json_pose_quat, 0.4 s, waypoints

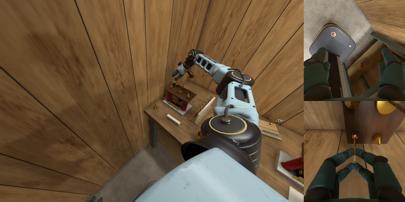R 504 -659 983, 48 2 -88, -4 100 0, 0, tips 19 -6 131, 19 8 131, -19 5 130, -19 -6 131. L 240 171 748, 11 -37 -92, 67 -65 34, 112, tips 19 66 131, 19 -66 131, -19 -66 131, -19 66 131. Base. Head -42 45. Camera 112 -56 1414, 53 -47 -71, -67 -74 0
{"right": {"position": [0.504, -0.659, 0.983], "rotation": [0.247, -0.020, 0.969, 0.005], "gripper": 0.000, "thumb": [0.019, -0.006, 0.131], "index": [0.019, 0.008, 0.131], "middle": [-0.019, 0.005, 0.130], "ring": [-0.019, -0.006, 0.131]}, "left": {"position": [0.240, 0.171, 0.748], "rotation": [0.198, 0.909, 0.366, -0.020], "gripper": 0.112, "thumb": [0.019, 0.066, 0.131], "index": [0.019, -0.066, 0.131], "middle": [-0.019, -0.066, 0.131], "ring": [-0.019, 0.066, 0.131]}, "base": [0.000, 0.000, 0.000], "head": [-0.731, 0.784]}

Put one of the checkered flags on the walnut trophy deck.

{"right": {"position": [0.504, -0.660, 0.983], "gripper": 0.016, "thumb": [0.019, -0.018, 0.131], "index": [0.019, 0.019, 0.131], "middle": [-0.019, 0.016, 0.131], "ring": [-0.019, -0.017, 0.131]}, "left": {"position": [0.240, 0.170, 0.748]}}
